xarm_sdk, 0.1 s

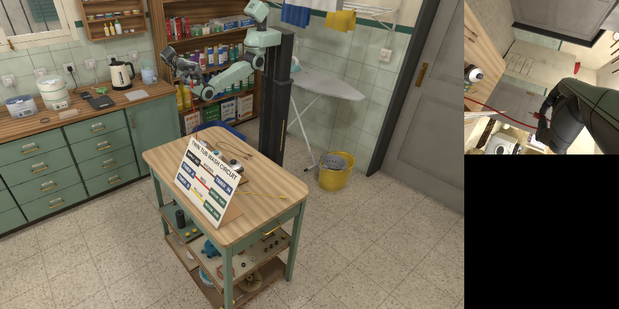R 637 325 493, 35 86 -37, -92 39 6, 0, tips 18 42 129, 25 65 132, 8 55 75, -14 52 67. Base. Camera 1125 1675 1077, -38 -72 -58, -88 47 -1
arm.set_servo_cartesian([636.9, 324.8, 493.5, 170.8, 67.8, -121.8])
arm.set_gripper_position(0)
arm.move_thumb(17.9, 41.8, 128.9)
arm.move_index(24.6, 64.8, 131.8)
arm.move_middle(8.5, 54.7, 75.5)
arm.move_ring(-13.5, 52.0, 66.6)
base.move(0.0, 0.0, 0.0)

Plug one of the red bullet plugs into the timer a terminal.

arm.set_servo_cartesian([636.0, 325.2, 501.4, 170.9, 67.8, -121.8])
arm.set_gripper_position(4)
arm.move_thumb(20.0, 50.9, 125.8)
arm.move_index(26.8, 53.8, 124.7)
arm.move_middle(8.5, 54.7, 75.6)
arm.move_ring(-13.5, 52.0, 66.5)
